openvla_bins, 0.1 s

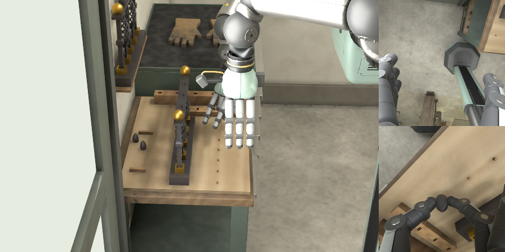R 128 -40 2131, -1 86 52, -65 38 -65, 14, tips 0 -17 144, 23 94 137, 0 15 146, -23 91 138. L 112 -4 1451, 1 85 52, 3 -52 85, 126, tips 0 76 145, 23 -74 147, 0 -74 147, -23 -74 147. Base. Camera 2025, -1 -85 -52

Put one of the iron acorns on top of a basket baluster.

126 115 116 128 138 136 0 128 128 128 128 128 128 128 128 128 128 126 129 128 128 128 128 128 128 255 128 128 128 128 128 128 128 128 128 128 128 128 128 128 128
